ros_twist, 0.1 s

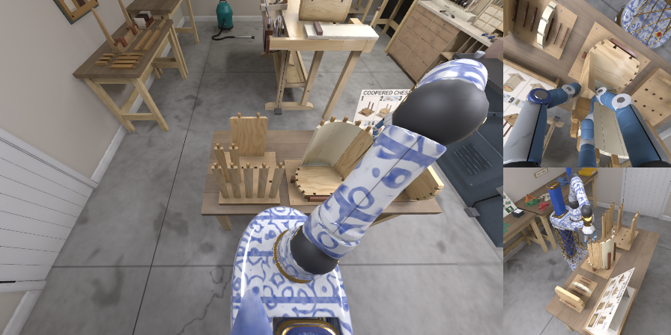R 441 -350 356, 1 -4 -100, 0 100 -4, 6, tips 0 -18 146, 2 5 145, -8 6 143. Base. Head 0 58. Camera 9 151 861, 53 0 -85, 0 -100 0

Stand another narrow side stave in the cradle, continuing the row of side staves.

twist: {linear: {x: 0.000, y: 0.000, z: -0.016}, angular: {x: 0.00, y: 0.00, z: 0.00}}
gripper: {position: 0.000}
thumb: {thumb_x: 0.000, thumb_y: 0.000, thumb_z: 0.000}
index: {index_x: 0.000, index_y: 0.000, index_z: 0.000}
middle: {middle_x: 0.000, middle_y: 0.000, middle_z: 0.000}
cmd_vel: {linear: {x: 0.000, y: 0.000}, angular: {z: 0.00}}
head: {pan: 0.00, tilt: 0.00}
